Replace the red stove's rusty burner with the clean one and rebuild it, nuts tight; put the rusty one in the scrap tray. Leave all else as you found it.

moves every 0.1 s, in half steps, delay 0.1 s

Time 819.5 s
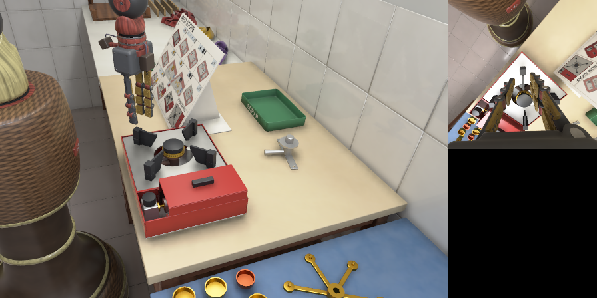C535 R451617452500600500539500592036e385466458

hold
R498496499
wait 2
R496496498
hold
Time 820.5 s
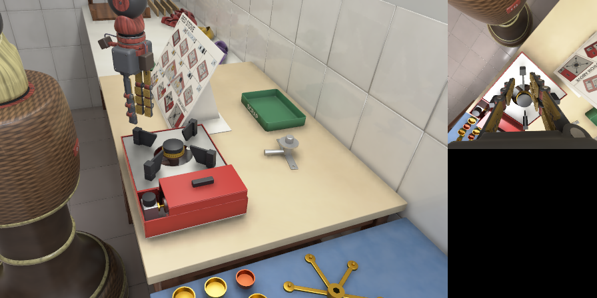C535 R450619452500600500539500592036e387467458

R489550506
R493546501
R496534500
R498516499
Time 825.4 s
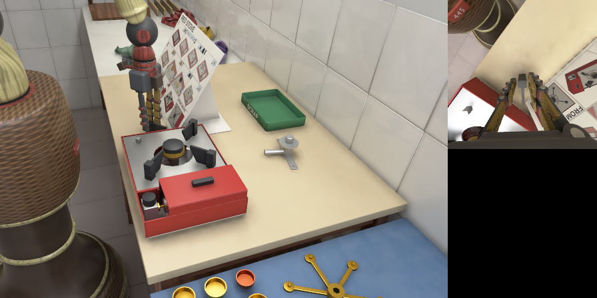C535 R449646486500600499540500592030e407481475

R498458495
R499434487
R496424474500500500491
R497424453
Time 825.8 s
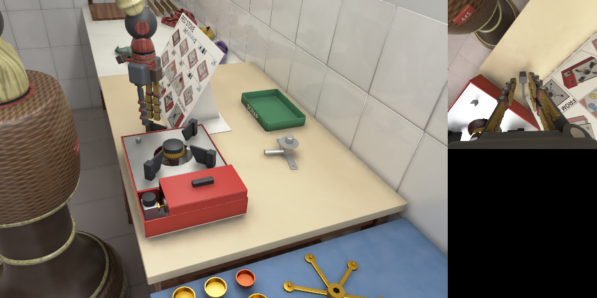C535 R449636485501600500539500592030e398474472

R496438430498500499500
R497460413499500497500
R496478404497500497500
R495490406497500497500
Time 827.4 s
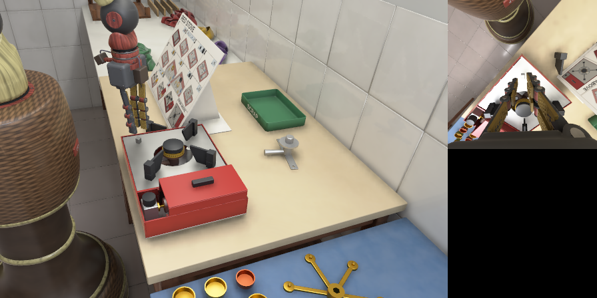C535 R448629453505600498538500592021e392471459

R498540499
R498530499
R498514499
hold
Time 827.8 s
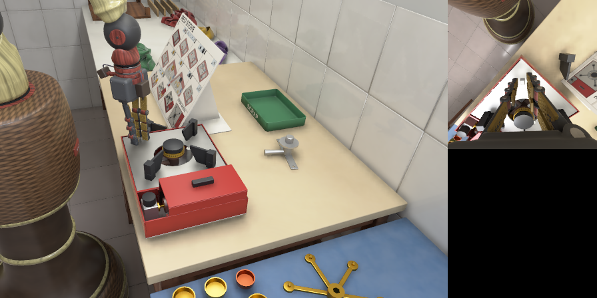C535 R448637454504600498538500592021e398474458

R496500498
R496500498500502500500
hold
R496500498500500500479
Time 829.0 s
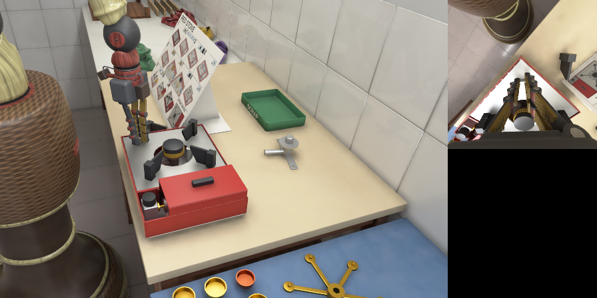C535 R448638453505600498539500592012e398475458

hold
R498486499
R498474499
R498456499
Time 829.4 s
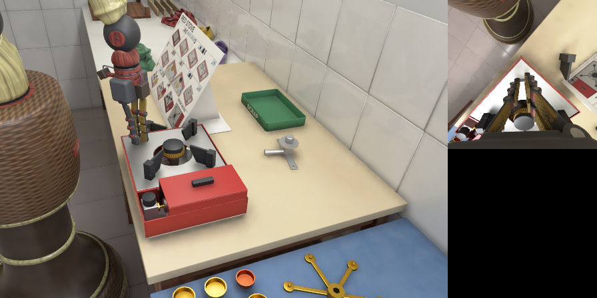C535 R448636453504600499539500592011e396474458

R498444499
R503430497
R509424495
R532434488
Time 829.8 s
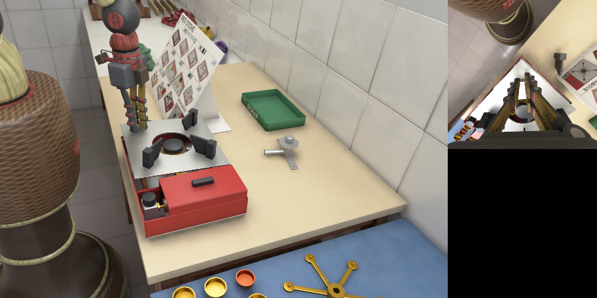C535 R448623453503600499539500592012e386468459

R558452477497500497500
R582474468
R595488463
R596496461
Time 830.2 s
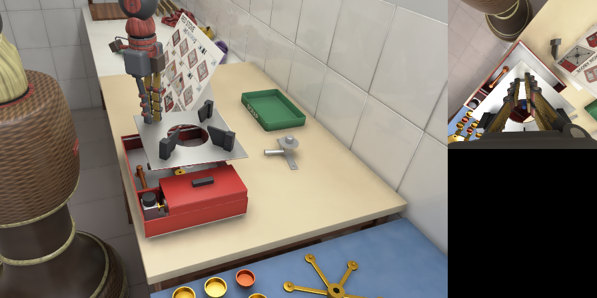C535 R464618448502600499539500592012e394469457

R596494461
R593492462
R592492464
R595492463
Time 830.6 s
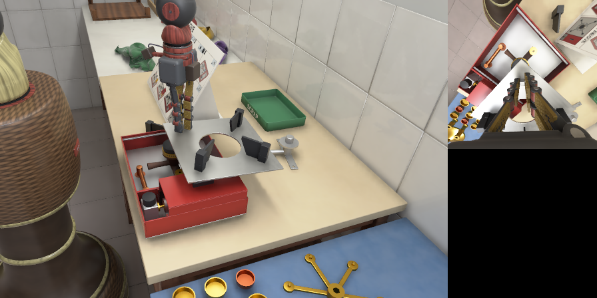C535 R484618440502600499539500592012e407475453

R597494464
R597494464
R594494465
R592498464
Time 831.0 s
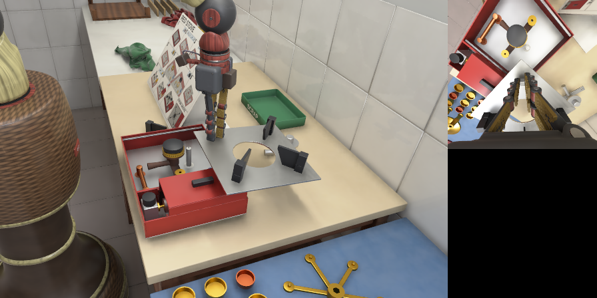C535 R504618433502600499539500592012e421483449

R591504466
R582516468
R570526474
R552532481
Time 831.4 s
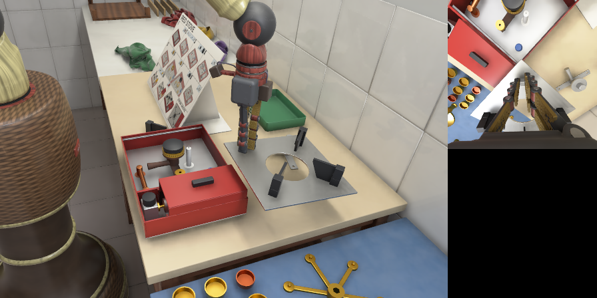C535 R522622426502600499539500592012e433494444

R536532487
R523536493
R518538495498502495500
R514542498
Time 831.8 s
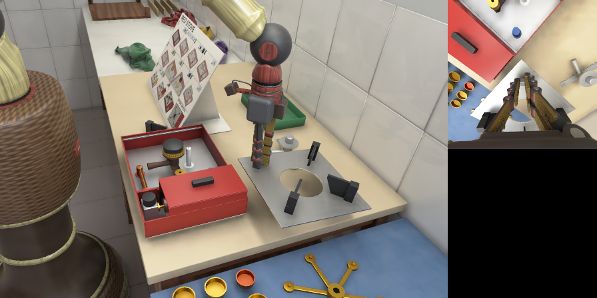C535 R528630424503600499539500592012e439501443

R510544498
R507544499
R503544499
R500544500
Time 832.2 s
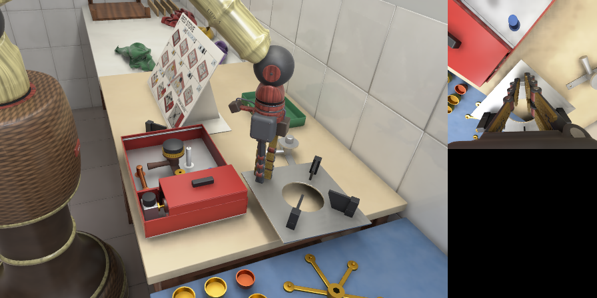C535 R531642423503600499540500592012e444510441

R497542501
R497536501
R497528501
R495514502
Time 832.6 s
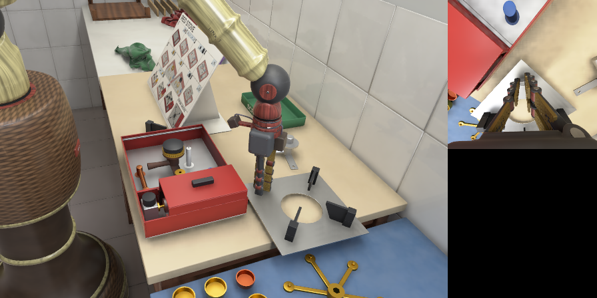C535 R531650423505600498540500592012e446514441

R497506503
hold
hold
hold
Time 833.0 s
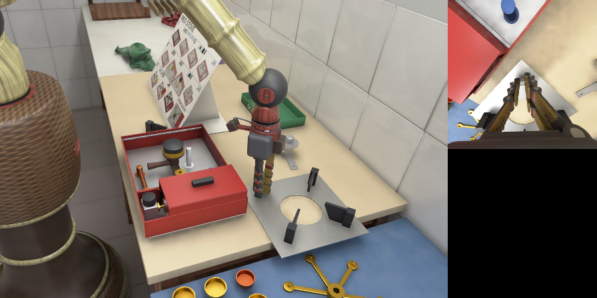C535 R531651423505600498540500592011e447515441

hold
R497498503500500500510
hold
hold
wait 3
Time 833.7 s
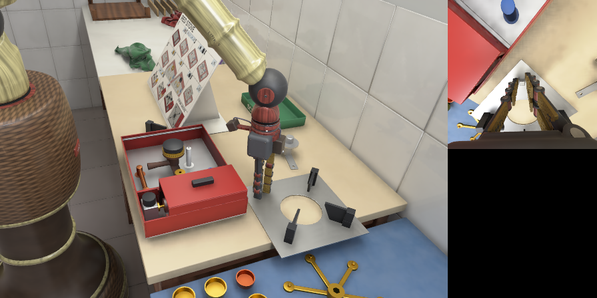C535 R531651423505600498540500592021e447515441

hold
hold
R496476500
R496450500
R495418502
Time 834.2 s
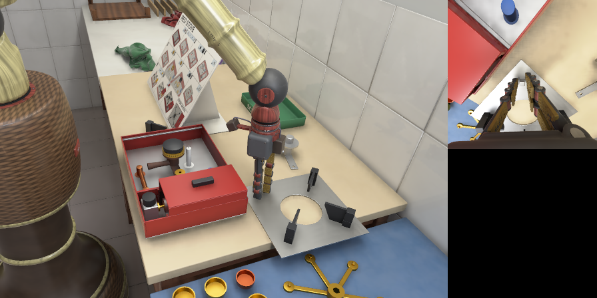C535 R530649423505600498540500592022e445512441

R484402506500498500540
R468404512499494502540
R453418517499488502540
R440442522501476503540
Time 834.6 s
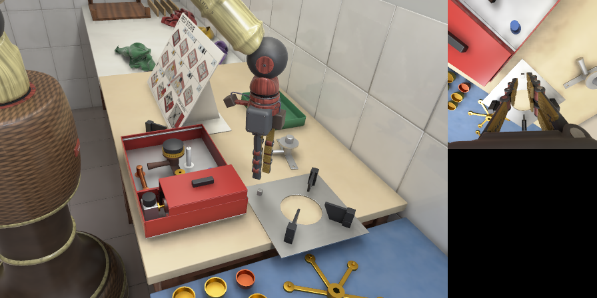C535 R526631424505600498537500593023e436499444

R432460525501466503540
R420478528500462504537
R411488533500462504500
R406494535500462504500
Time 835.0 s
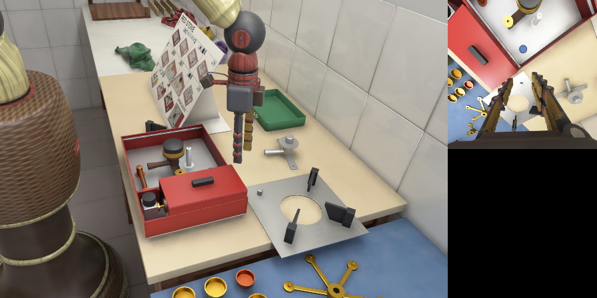C535 R511624429504600499514501599054e426488447

R401496535500462504500
R400496534500462504500
R401496535500462504500
R404498534500462504500
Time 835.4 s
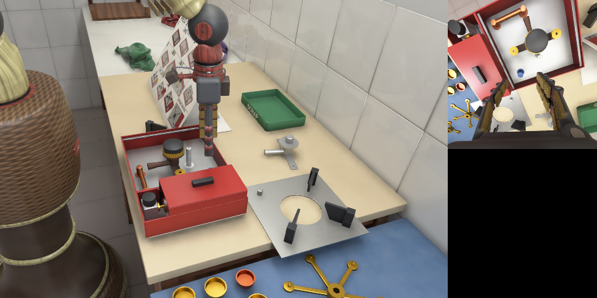C535 R494624435503600499490501599070e417482450

R412498531500466504500
R430498524500474504500
R453496517501482503500
R477498507501490503500
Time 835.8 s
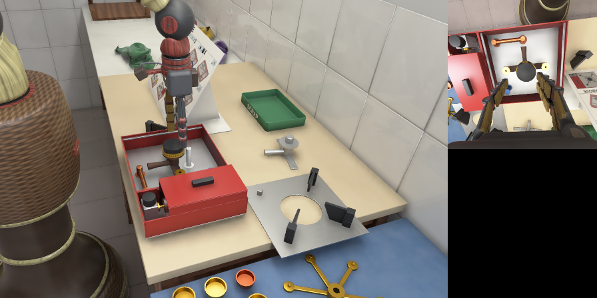C535 R475624442501600499465501594070e405475453

hold
R498498499
hold
hold
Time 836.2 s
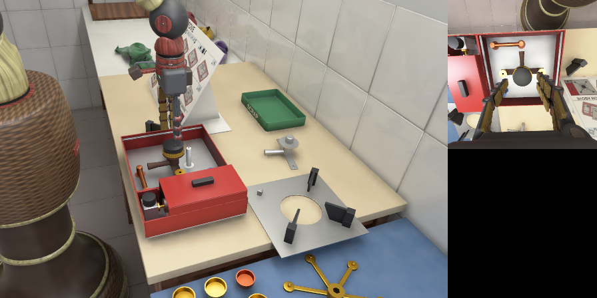C535 R474624443500600500462500593070e405475453

hold
R497496501
R497496503
hold
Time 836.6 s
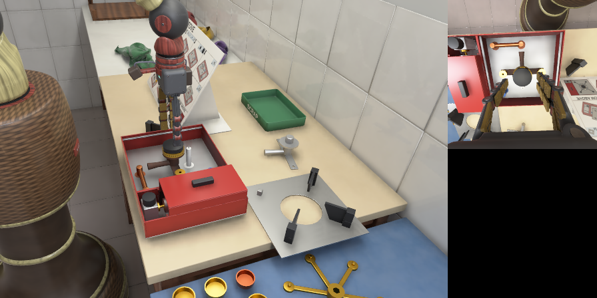C535 R473624443500600500462500593070e405475453

hold
hold
R498510499
R498524499
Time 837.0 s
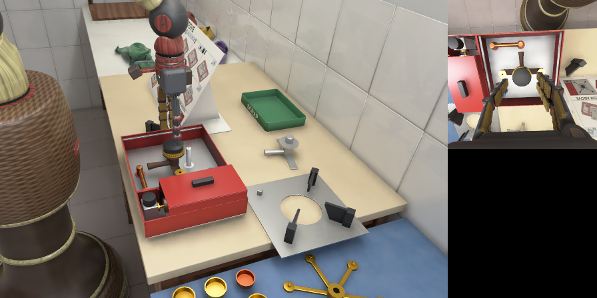C535 R473625443500600500462500593070e406476453

R496536498
R498538499
R498532499
R498522499
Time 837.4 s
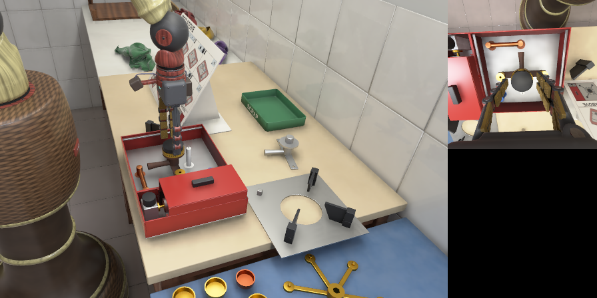C535 R473633443499600500462500593070e411479452

R498510499
hold
R497496501
R497496501500500500481
hold
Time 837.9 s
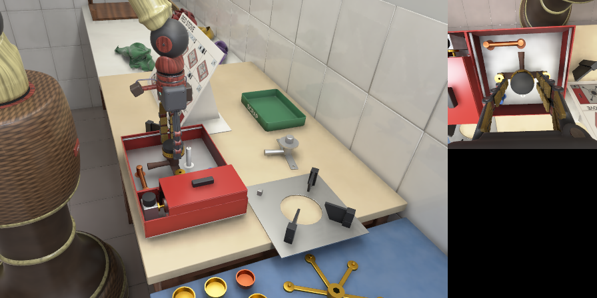C535 R473634443500600500462500593070e412480452

hold
hold
hold
hold
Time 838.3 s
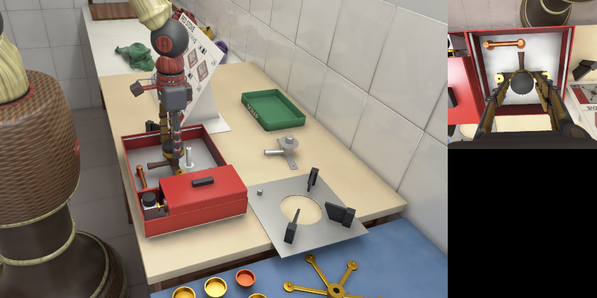C535 R473634443500600500462500593056e412480452

hold
hold
R497498501500500500493
R497498501500500500504
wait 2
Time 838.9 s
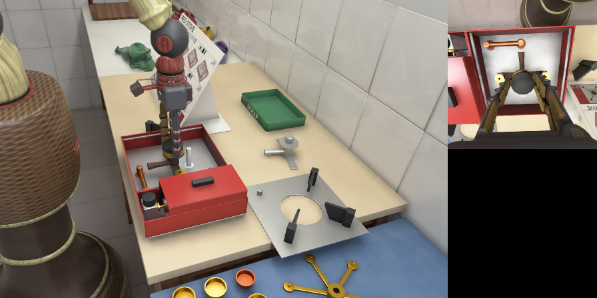C535 R473634443500600500462500593056e412480452

hold
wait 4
R497478501
R501458503
R522452510501502498500
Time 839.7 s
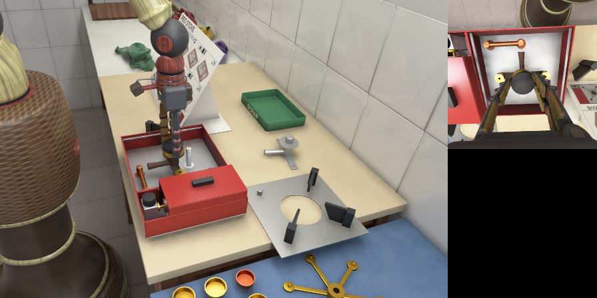C535 R473633443499600500462500593055e411480452

R548464519501504498500
R580480527500506500500
R597492532500508500500
R606496533500508500500
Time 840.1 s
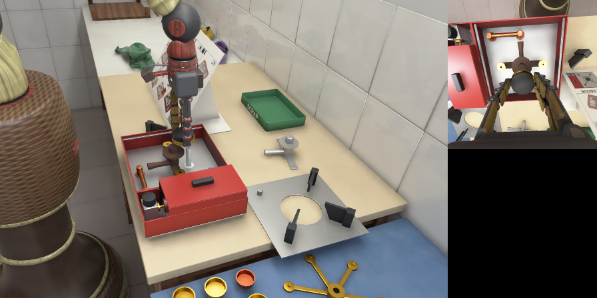C535 R485626447499600500465500594055e416481455

R603494534501508498500
R599494533502508496500
R599494533502508496500
R601494534501508498500
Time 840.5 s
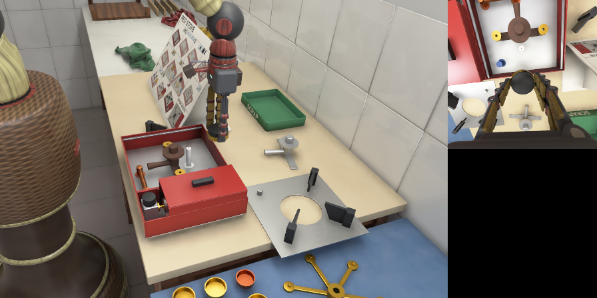C535 R505627453499600500470500596055e426487457

R603496534499508497500
R604498533499510497500
R603496534501508498500
R602494532501508498500
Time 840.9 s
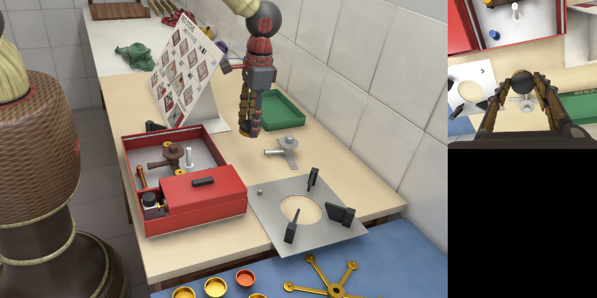C535 R529627461499600500477500597055e442502461

R600496531500508496500
R594502530500508496500
R582510527502508496500
R554522517
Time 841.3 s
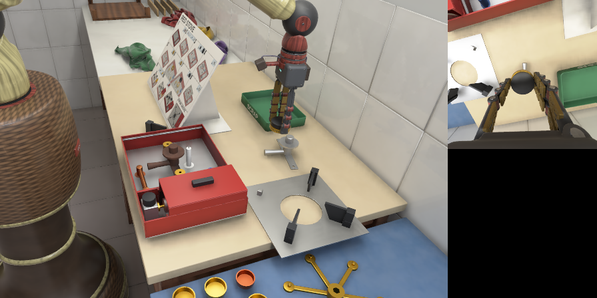C535 R550627468499600500483500599055e454519464

R523528508
R504516502499500497500
hold
hold
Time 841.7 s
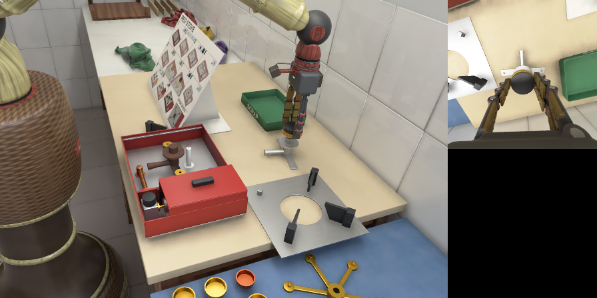C535 R556632470500600500485500599055e456524465

R496498500
hold
R496502500
R494504499
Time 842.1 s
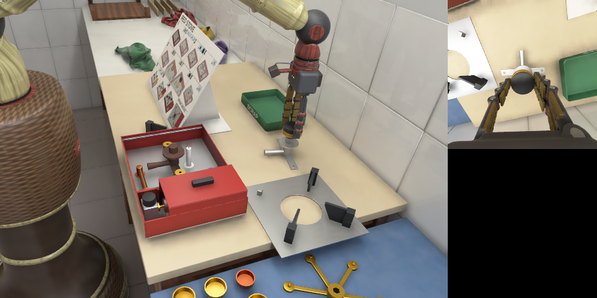C535 R555632470500600500485500599055e456524465

R494506499
R493506501
R493508501
R494508499
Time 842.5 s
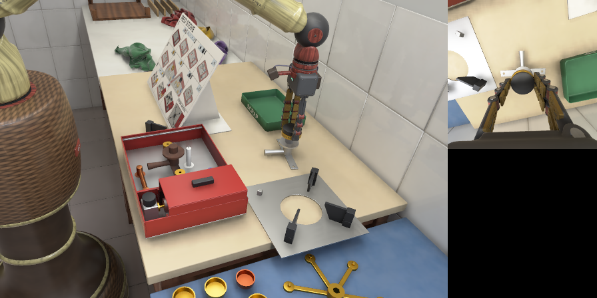C535 R555634470500600500485500599055e457524465

R496506500
R496506498
R498508499
R498508499
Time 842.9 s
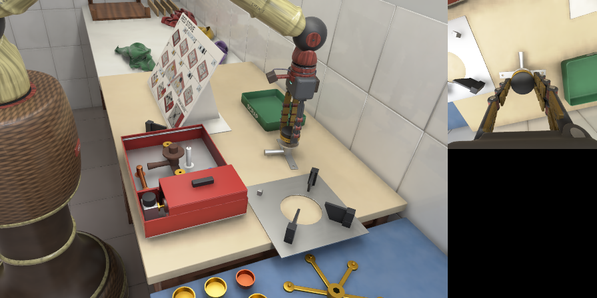C535 R554637470500600500485500599055e457525465

R497506501
R496506500
R496508500
R496506498
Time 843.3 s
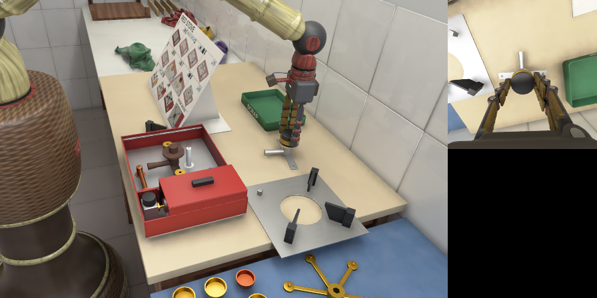C535 R554640470500600500485500599055e457527465

R498500499
hold
hold
R498498499500500500512
hold
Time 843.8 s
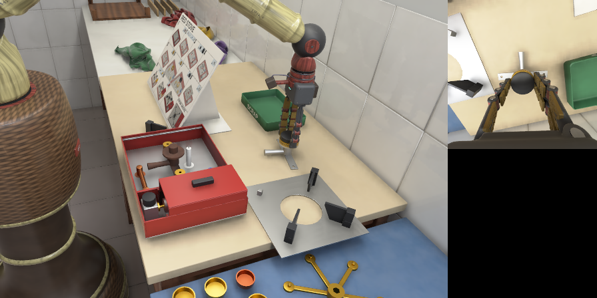C535 R554640470500600500485500599055e458527465

hold
hold
hold
hold
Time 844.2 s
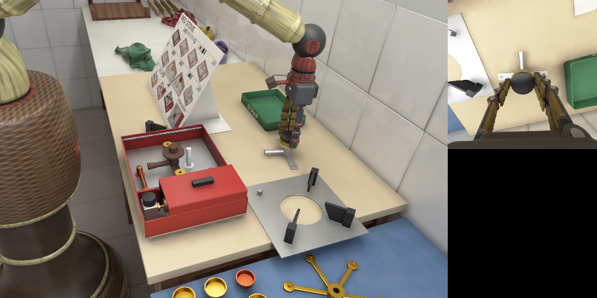C535 R555641470500600500485500599062e458528465

hold
hold
hold
hold
R496474500
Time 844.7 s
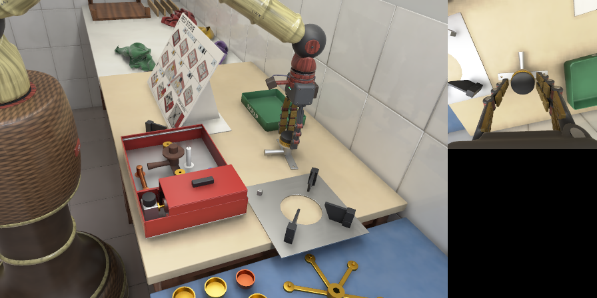C535 R555641470500600500485500599068e458528465

R492450499500504500467
R479430489501518498500
R460432478500540500500
R440448467500572500500
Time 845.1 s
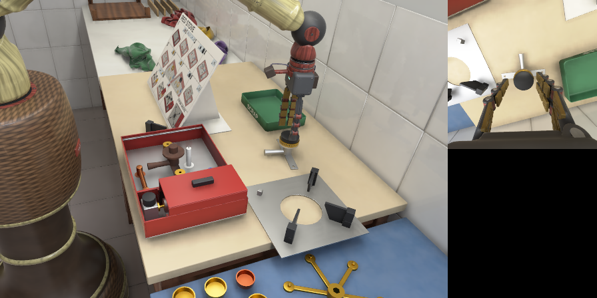C535 R552631469501600500493500600066e455521465

R425474458501598503500
R414492451501610503500
R411496450499614502500
R408496451499614502500
